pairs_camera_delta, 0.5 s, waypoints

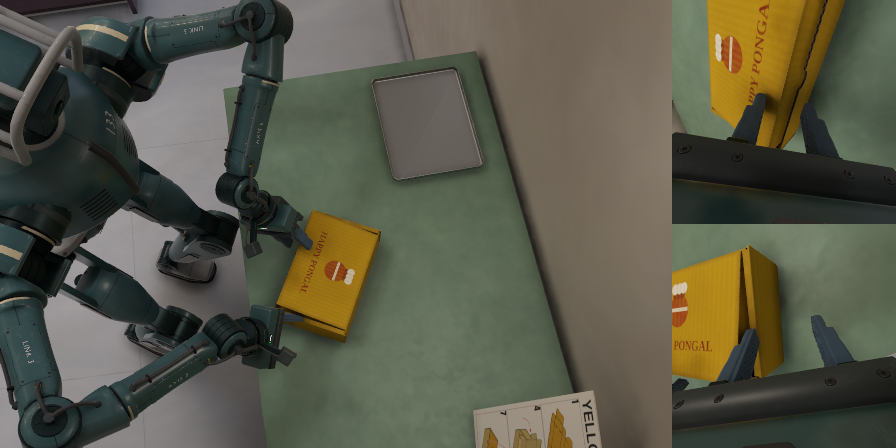R -85 221 1358, 51 14 85, -17 98 -6, 60. L -79 37 1405, 48 47 74, -82 -7 57, 41. Base. Camera 2215, -2 -37 -93

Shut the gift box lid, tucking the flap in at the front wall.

R: position x=+1 y=+1 z=+1 grip=-1 | L: position x=+0 y=+1 z=+2 rotation rx=+0.1 ry=+0.1 rz=+0.0 grip=-1 | base forward=+0 left=+0 turn_left=+0.0
